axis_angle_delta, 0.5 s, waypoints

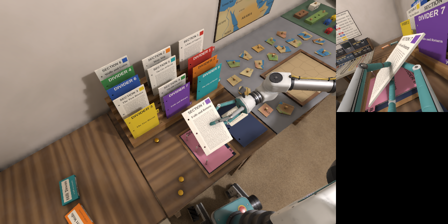R 437 -4 878, -2 98 -20, 64 -15 -75, 0, tips 0 -8 198, 3 4 199, -4 3 199. Base. Camera 125 276 1607, 52 -15 -84, -41 -91 -9

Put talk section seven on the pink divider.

position: -3.3 0.8 -0.4; rotation: -0.17 0.99 -0.03 37.0; gripper: 4.3; thumb: 0.0 2.6 -1.2; index: -3.1 -2.0 -1.9; middle: 3.3 -2.0 -2.0
base: 0.0 0.0 0.0
